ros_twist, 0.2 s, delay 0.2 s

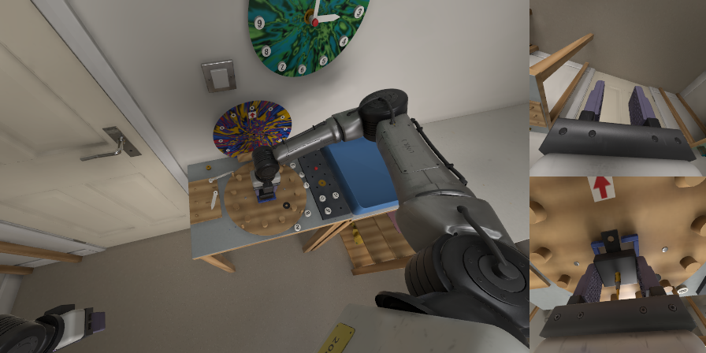R 448 -274 47, 0 0 -100, -50 -87 0, 55. L 440 311 122, 0 0 -100, 34 94 0, 40. Base. Head -43 59. Camera 209 -46 693, 37 -35 -86, -69 -73 0

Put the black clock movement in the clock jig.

right_twist: {linear: {x: -0.002, y: 0.003, z: -0.034}, angular: {x: -0.13, y: 0.00, z: 0.00}}
right_gripper: {position: 0.045}
left_twist: {linear: {x: 0.000, y: 0.000, z: 0.000}, angular: {x: 0.00, y: 0.00, z: 0.00}}
left_gripper: {position: 0.040}
cmd_vel: {linear: {x: 0.000, y: 0.000}, angular: {z: 0.00}}
head: {pan: 0.00, tilt: 0.00}
